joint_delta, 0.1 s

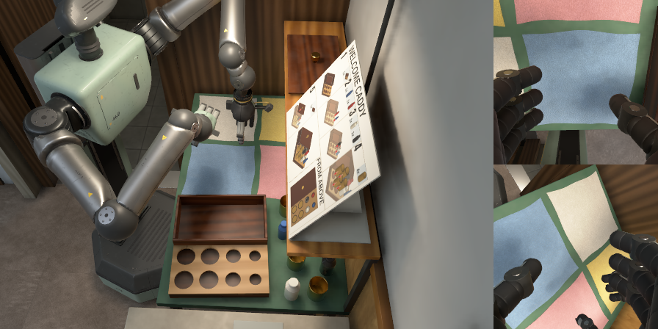R joints 83 27 -66 116 -70 25 95, 358 85 1076, -35 62 -70, 8 77 63, 63, tips 0 -42 145, 23 39 146, 0 39 146, -23 39 146. L joints 134 34 -128 122 -62 25 -79, 453 177 1006, 0 0 -100, 31 -95 0, 63, tips 0 41 145, 23 -39 147, 0 -39 147, -23 -39 147. Torso joints 706. Base. Camera 908 -696 2065, -28 55 -78, 89 45 0

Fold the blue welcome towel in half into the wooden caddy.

R545441436494509479515501t500500501i500500500m500500500r500500500 L471503507500497475510500t500500500i500500500m500500500r500500500 T498 B500500500
